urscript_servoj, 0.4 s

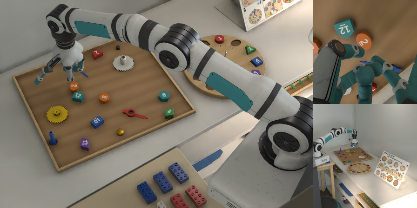R joints -9 68 40 0 72 54, 793 110 82, 0 0 -100, 71 -71 0, 21, tips 0 -15 144, 112 -37 129, 11 15 146, 13 -18 89, 15 5 114. Torso joints 625. Base. Camera -101 772 1316, 38 -48 -79, -77 -64 2
servoj([-0.1489, 1.1930, 0.6978, -0.0037, 1.2480, 0.9339])
rq_move(221)
set_thumb([0.000, -0.015, 0.144])
set_index([0.112, -0.037, 0.129])
set_middle([0.011, 0.015, 0.146])
set_ring([0.013, -0.018, 0.089])
set_little([0.015, 0.005, 0.114])
set_torso([0.625])
set_base([0.000, 0.000, 0.0000])

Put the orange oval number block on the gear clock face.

servoj([-0.1492, 1.1992, 0.6908, -0.0059, 1.2512, 0.8387])
rq_move(237)
set_thumb([0.000, -0.021, 0.146])
set_middle([0.013, 0.018, 0.146])
set_ring([-0.009, 0.012, 0.143])
set_little([-0.022, -0.007, 0.147])
set_base([0.000, 0.000, 0.0001])
